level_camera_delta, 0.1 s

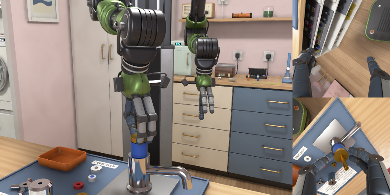R -16 226 607, 9 98 -18, 43 -20 -88, 35, tips 0 -26 144, 12 26 146, -12 26 146. L 213 291 1008, -2 90 -44, 3 44 90, 126, tips 0 75 145, 12 -74 147, -12 -74 147. Base. Camera 375, 0 22 97, 100 0 0

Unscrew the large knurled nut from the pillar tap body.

R501500500500574500498t500502500i500500500m500500500 L500500500500500500500 B500500500
